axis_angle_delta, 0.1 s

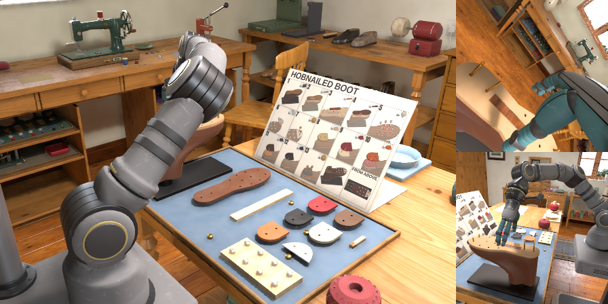R 439 351 214, 10 1 -99, 0 100 1, 81, tips 13 -10 103, 17 89 104, 3 90 105. Base. Camera -140 -553 609, 58 69 -43, 76 -64 -1

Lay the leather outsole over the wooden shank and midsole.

position: 1.6 -2.2 0.0; rotation: -0.16 0.99 0.00 0.7; thumb: 0.0 0.2 0.1; index: 0.0 -0.2 0.1; middle: 0.0 -0.3 0.0
base: 0.0 0.0 0.0
